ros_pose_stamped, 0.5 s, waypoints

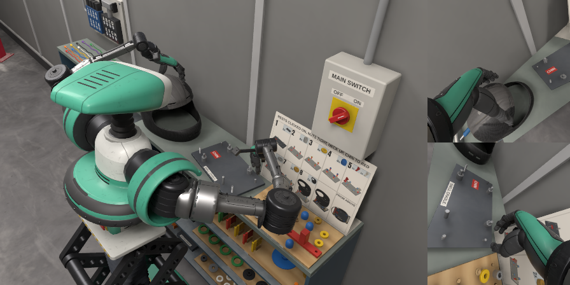R 536 -79 96, 6 -4 -100, 58 81 0, 29, tips 15 25 125, 24 69 126, 6 69 125, -10 40 66, -21 39 60. L 464 379 311, -1 1 -100, -99 16 1, 96, tips 15 12 123, 21 -106 124, 4 -106 125, -13 -107 122, -28 -104 102. Base. Camera -300 -809 1095, 50 60 -62, 76 -65 0
right_pose: {position: {x: 0.5362, y: -0.0790, z: 0.0956}, orientation: {x: 0.305, y: 0.951, z: -0.011, w: 0.036}}
right_gripper: {position: 0.0291}
right_thumb: {thumb_x: 0.0146, thumb_y: 0.0245, thumb_z: 0.1247}
right_index: {index_x: 0.0239, index_y: 0.0688, index_z: 0.1255}
right_middle: {middle_x: 0.0063, middle_y: 0.0685, middle_z: 0.1249}
right_ring: {ring_x: -0.0096, ring_y: 0.0400, ring_z: 0.0659}
right_little: {little_x: -0.0214, little_y: 0.0389, little_z: 0.0597}
left_pose: {position: {x: 0.4642, y: 0.3788, z: 0.3107}, orientation: {x: 0.647, y: -0.762, z: -0.005, w: 0.001}}
left_gripper: {position: 0.0960}
left_thumb: {thumb_x: 0.0151, thumb_y: 0.0120, thumb_z: 0.1231}
left_index: {index_x: 0.0211, index_y: -0.1057, index_z: 0.1242}
left_middle: {middle_x: 0.0040, middle_y: -0.1062, middle_z: 0.1253}
left_ring: {ring_x: -0.0125, ring_y: -0.1069, ring_z: 0.1216}
left_little: {little_x: -0.0281, little_y: -0.1044, little_z: 0.1022}
base: {forward: 0.0000, left: 0.0000, turn_left: 0.000}

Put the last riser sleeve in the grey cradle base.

right_pose: {position: {x: 0.5462, y: -0.1426, z: 0.0949}, orientation: {x: 0.095, y: 0.994, z: -0.010, w: 0.061}}
right_thumb: {thumb_x: 0.0147, thumb_y: 0.0239, thumb_z: 0.1246}
right_index: {index_x: 0.0239, index_y: 0.0689, index_z: 0.1255}
right_middle: {middle_x: 0.0063, middle_y: 0.0686, middle_z: 0.1249}
right_ring: {ring_x: -0.0096, ring_y: 0.0400, ring_z: 0.0655}
right_little: {little_x: -0.0211, little_y: 0.0391, little_z: 0.0592}
left_pose: {position: {x: 0.4642, y: 0.3788, z: 0.3109}, orientation: {x: 0.647, y: -0.762, z: -0.005, w: 0.001}}
base: {forward: -0.0001, left: 0.0000, turn_left: 0.000}
